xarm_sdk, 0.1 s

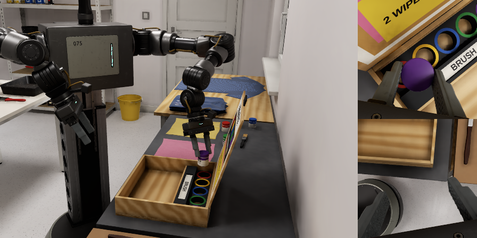R 539 -160 275, 19 43 -88, 91 -42 -1, 80. L 579 257 137, 42 0 -91, -2 -100 -1, 41. Base. Camera 1540 -438 693, -80 49 -34, 51 86 2
right.set_servo_cartesian([538.5, -160.1, 275.0, -179.5, -28.4, 65.1])
right.set_gripper_position(617)
left.set_servo_cartesian([578.5, 256.6, 136.6, -179.6, -24.8, -1.5])
left.set_gripper_position(315)
base.move(0.0, 0.0, 0.0)

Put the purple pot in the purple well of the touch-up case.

right.set_servo_cartesian([538.6, -159.9, 275.0, -179.4, -28.4, 65.1])
left.set_servo_cartesian([614.1, 218.7, 135.9, -179.7, -25.0, -3.1])
left.set_gripper_position(278)
base.move(0.1, 0.0, 0.0)
